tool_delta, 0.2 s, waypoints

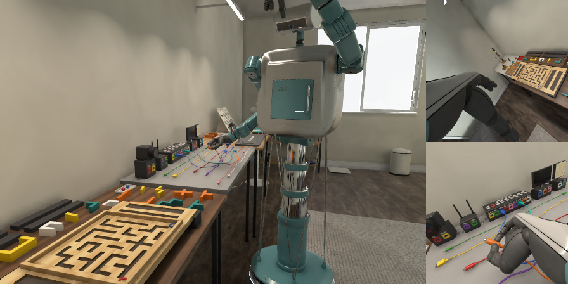R -18 325 1574, -64 57 -52, -57 9 81, 1, tips 19 34 106, 19 55 109, 6 45 62. L 198 -250 928, 0 100 0, 58 0 82, 96, tips 15 12 123, 21 -106 124, 4 -106 125. Base. Camera 436, 0 18 98, 100 0 0

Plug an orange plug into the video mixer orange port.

R499562480475504522499t501511494i502489493m500500500 L501500499500500500500 B500500500
